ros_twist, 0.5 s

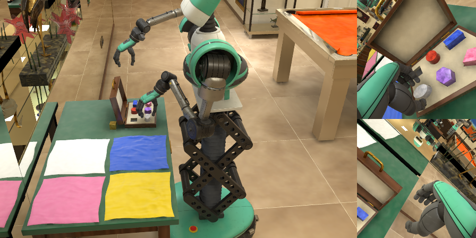R 394 -343 1027, 0 -1 -100, 100 9 0, 52, tips 15 13 125, 21 80 126, 4 80 126, -12 81 122, -28 83 109. L 291 -100 856, 4 12 -99, -100 3 -3, 39, tips 15 -20 125, 21 -74 125, 4 -73 125, -12 -74 122, -27 -76 110. Base. Camera 290 1479 1806, -8 -84 -53, -100 10 0

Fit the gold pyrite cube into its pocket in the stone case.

right_twist: {linear: {x: 0.000, y: 0.000, z: 0.000}, angular: {x: 0.00, y: 0.00, z: 0.00}}
right_gripper: {position: 0.052}
right_thumb: {thumb_x: 0.000, thumb_y: 0.000, thumb_z: 0.000}
right_index: {index_x: 0.000, index_y: 0.000, index_z: 0.000}
right_middle: {middle_x: 0.000, middle_y: 0.000, middle_z: 0.000}
right_ring: {ring_x: 0.000, ring_y: 0.000, ring_z: 0.000}
right_little: {little_x: 0.000, little_y: 0.000, little_z: 0.000}
left_twist: {linear: {x: 0.041, y: 0.082, z: 0.070}, angular: {x: -0.09, y: 0.06, z: -0.46}}
left_gripper: {position: 0.041}
left_thumb: {thumb_x: 0.000, thumb_y: 0.002, thumb_z: 0.000}
left_index: {index_x: 0.000, index_y: -0.003, index_z: 0.000}
left_middle: {middle_x: 0.002, middle_y: -0.003, middle_z: 0.000}
left_ring: {ring_x: 0.000, ring_y: -0.002, ring_z: 0.000}
left_little: {little_x: 0.000, little_y: 0.000, little_z: 0.000}
cmd_vel: {linear: {x: 0.000, y: 0.000}, angular: {z: 0.000}}
